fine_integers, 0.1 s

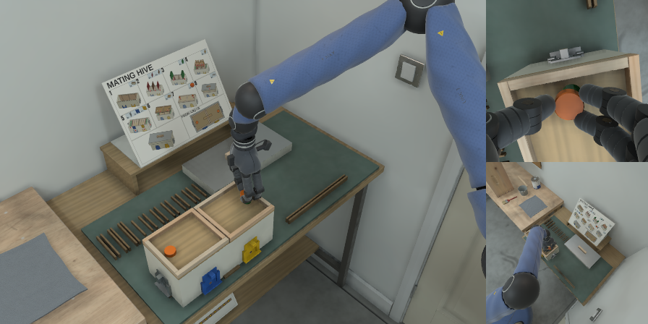R 334 -889 190, -1 0 -100, 2 100 0, 21, tips 0 -23 176, 15 22 178, -15 19 178. Base. Camera 818 -18 1189, -36 -65 -66, -87 49 -1
33438,-88879,18968,-277,-31320,48,2117,0,-2349,17613,1517,2167,17846,-1517,1868,17761,0,0,0

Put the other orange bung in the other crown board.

33721,-88719,18823,-194,-31389,4,618,0,-1938,17507,1517,1564,17700,-1517,1762,17728,1,-7,6
